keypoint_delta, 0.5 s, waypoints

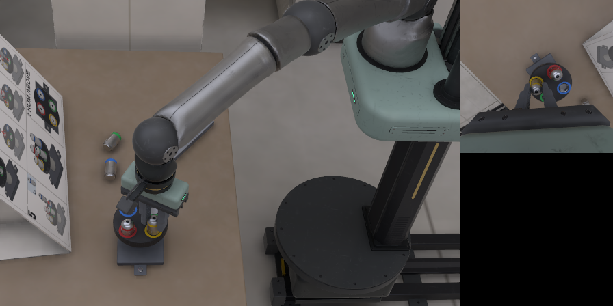R -32 1166 825, 0 100 0, -91 0 41, 23. Camera 1273, 7 76 65, 100 -9 0

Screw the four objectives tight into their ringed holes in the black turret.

R500501499509500550489500453
